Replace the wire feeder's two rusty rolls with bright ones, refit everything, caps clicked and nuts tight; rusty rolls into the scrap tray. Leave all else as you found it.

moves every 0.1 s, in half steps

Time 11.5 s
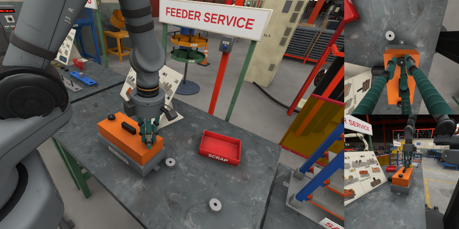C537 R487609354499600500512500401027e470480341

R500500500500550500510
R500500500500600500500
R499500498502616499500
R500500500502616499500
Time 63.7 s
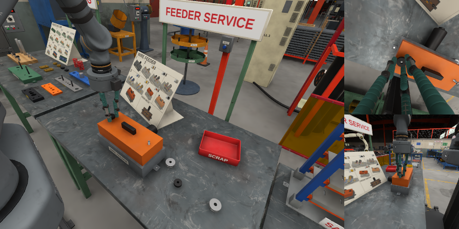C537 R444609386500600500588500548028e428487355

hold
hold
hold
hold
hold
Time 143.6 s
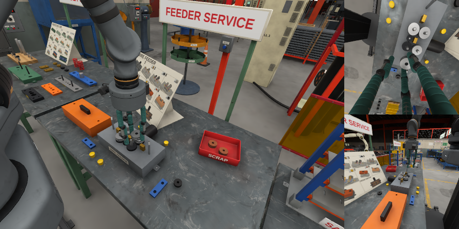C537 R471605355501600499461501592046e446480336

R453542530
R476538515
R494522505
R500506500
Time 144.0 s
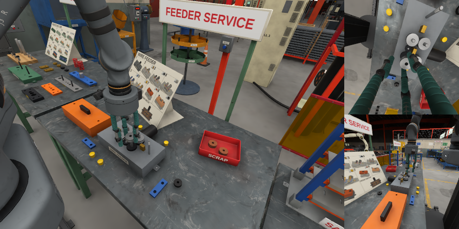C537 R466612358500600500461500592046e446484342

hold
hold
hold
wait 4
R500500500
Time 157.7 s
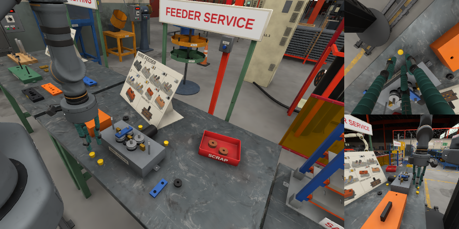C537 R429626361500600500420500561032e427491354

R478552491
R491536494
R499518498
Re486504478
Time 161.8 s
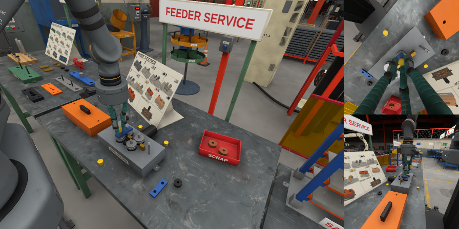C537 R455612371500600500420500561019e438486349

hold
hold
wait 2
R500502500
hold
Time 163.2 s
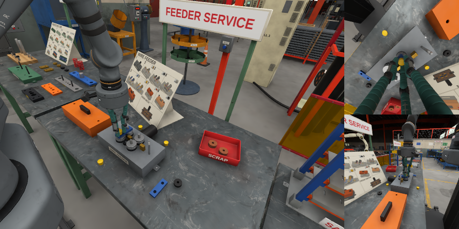C537 R455615371500600500420500561019e439488350

R500512500
hold
R500510500
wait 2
R500504500
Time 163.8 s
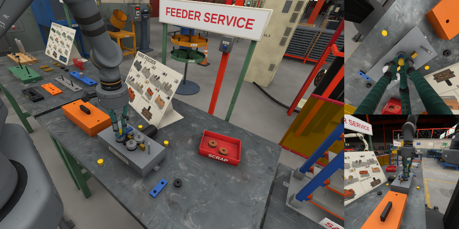C537 R455615371500600501420499561019e439488351

R500498500
hold
hold
hold
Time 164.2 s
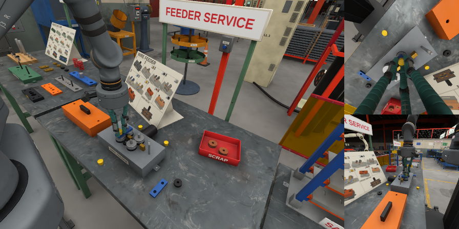C537 R455615371500600500420499561019e439488350

R500498500499500498513
hold
hold
hold
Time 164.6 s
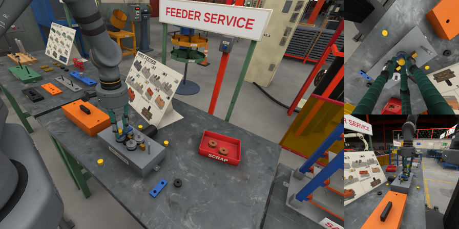C537 R455615371500600500420500561032e439488350

hold
hold
R500486500
R501462502
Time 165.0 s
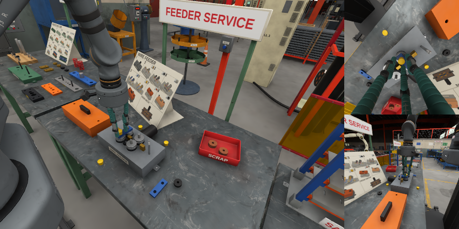C537 R455613371500600500421500561032e438487350

R510460523
R522478556
R535500584
R539518596
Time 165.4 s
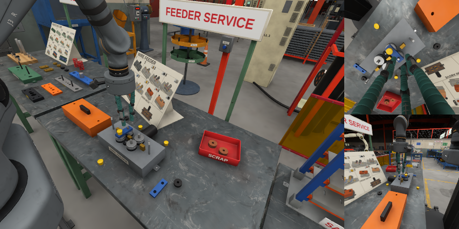C537 R461609384500600499420501561032e439487353

R538536591501500502500
R532558581
R527572567
R524574559
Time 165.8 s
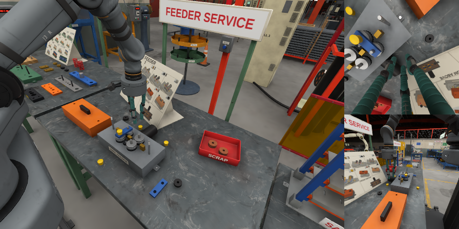C537 R468622401500600498420501561032e447501367

R518566544
R509554526
R504536509
R500516503
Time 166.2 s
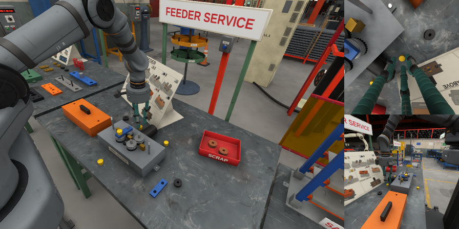C537 R470632405500600499420500561032e451512374

hold
hold
hold
R500514500
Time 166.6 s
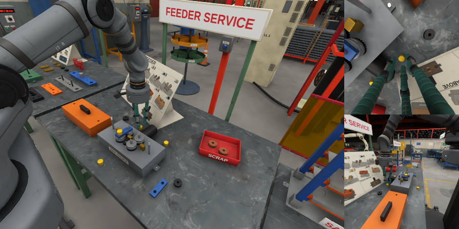C537 R470632406500600500420500561032e451512374

R500528503
R500530503
R500524503
R500514500
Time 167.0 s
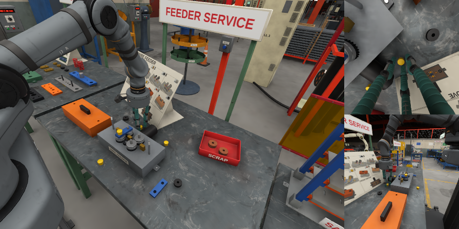C537 R469638406500600500420500561032e452516375

hold
hold
R500500500500500500477
hold
hold
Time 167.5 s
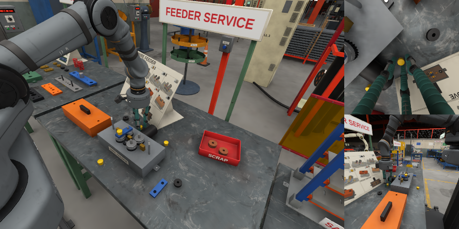C537 R469638406500600500420500561028e452517376

hold
hold
hold
hold
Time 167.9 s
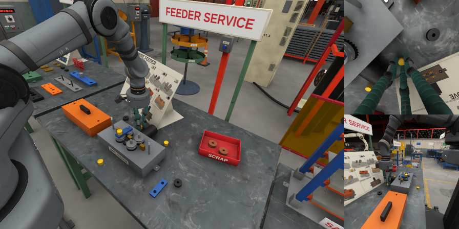C537 R469638406500600500420500561019e452517376

hold
hold
hold
R499482498
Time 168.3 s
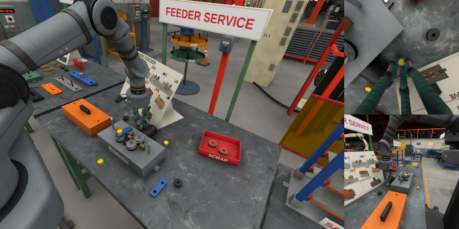C537 R469638406500600500420500561019e452517376

R498462494
R494446479
R489436466
R487428455
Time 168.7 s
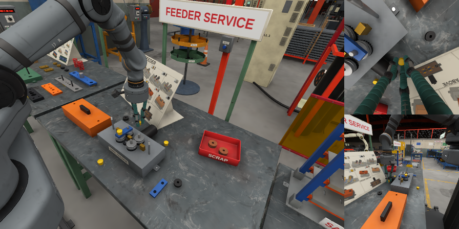C537 R468627402500600501420500561019e449507370

R485424446e471434447
R482426439e467438442
R481434434e475438446
R480454433e476450451
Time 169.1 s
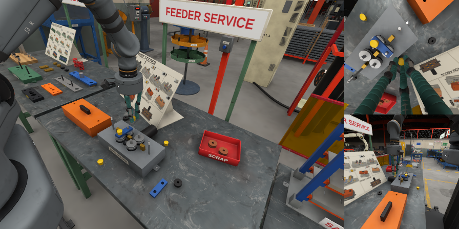C537 R465611389500600501420499561019e443492358

R482476436e482464459
R485502454
R492522476
R498520491
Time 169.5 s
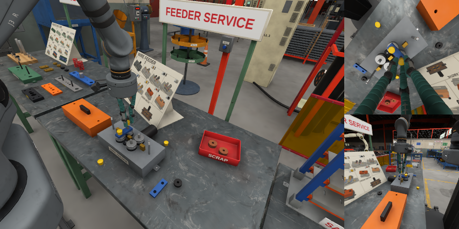C537 R462611379500600500420500560019e441488353

R502508499
hold
hold
hold
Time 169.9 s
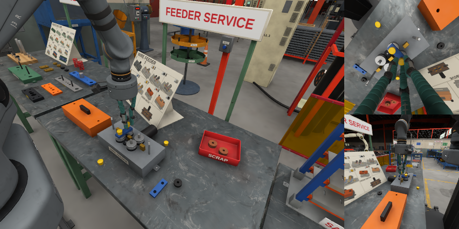C537 R462611379500600500420500561019e442488353

hold
hold
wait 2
R500502500
R500506500
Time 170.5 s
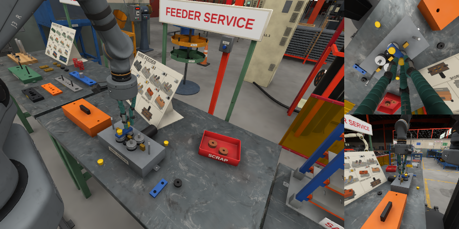C537 R462612379500600500420500561019e442488353

R500510500
R500510500
R500510500
R500510500
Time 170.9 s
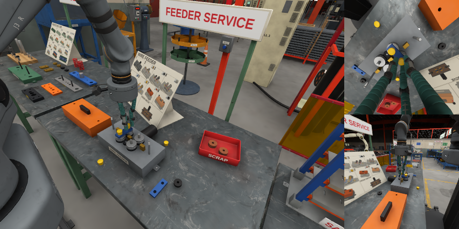C537 R462614379500600500420500561019e442490354

R500510500
R500510500
R500512500
R500514500
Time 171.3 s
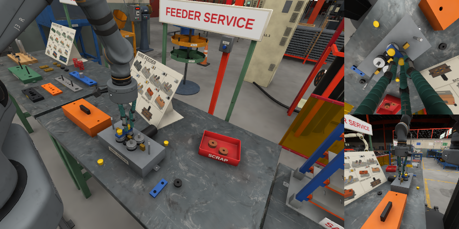C537 R462615379500600500420500561019e443491355

hold
hold
R501504502
R501498502
hold
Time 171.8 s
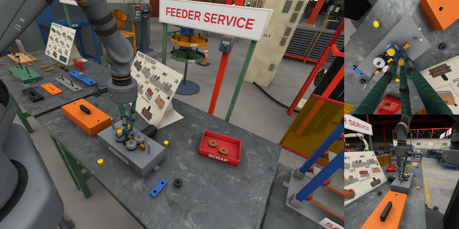C537 R462615379500600500421500561019e443490355

hold
hold
R500498500500500500513
hold
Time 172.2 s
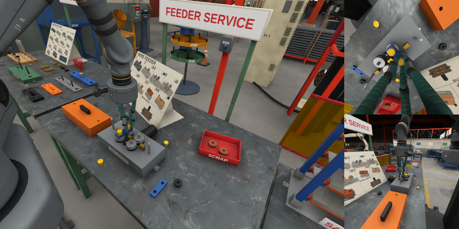C537 R462615379500600500421500561021e443490355

R500498500
hold
hold
hold
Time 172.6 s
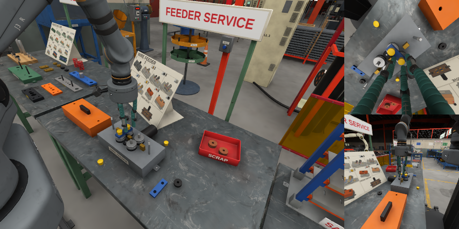C537 R462615379500600500421500561032e443490355

R500488500500500500518
R500466497
R511456482
R531460455
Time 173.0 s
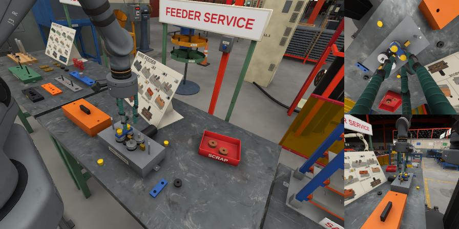C537 R463609378500600500420500561044e441486351

R547472433
R557482423
R558488420
R558490417497500500500
